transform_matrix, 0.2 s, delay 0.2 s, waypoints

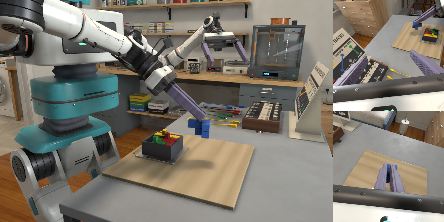R 502 75 137, 68 33 -65, 44 -90 0, 11. L 400 447 253, 63 -54 -56, -68 -73 -5, 128. Base. Camera 855 -522 336, -60 76 -27, 78 62 1
right matrix: 0.586 0.438 0.682 0.502 0.288 -0.899 0.330 0.075 0.758 0.003 -0.653 0.137; gripper: 0.011
left matrix: 0.376 -0.680 0.629 0.400 -0.413 -0.731 -0.544 0.447 0.829 -0.055 -0.556 0.253; gripper: 0.128
base: 0.000 0.000 0.000

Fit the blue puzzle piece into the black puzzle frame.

right matrix: 0.530 0.580 0.618 0.489 0.381 -0.815 0.438 0.069 0.758 0.003 -0.653 0.145; gripper: 0.000
left matrix: 0.377 -0.680 0.629 0.400 -0.413 -0.731 -0.543 0.447 0.829 -0.056 -0.556 0.253
base: -0.001 0.000 0.000
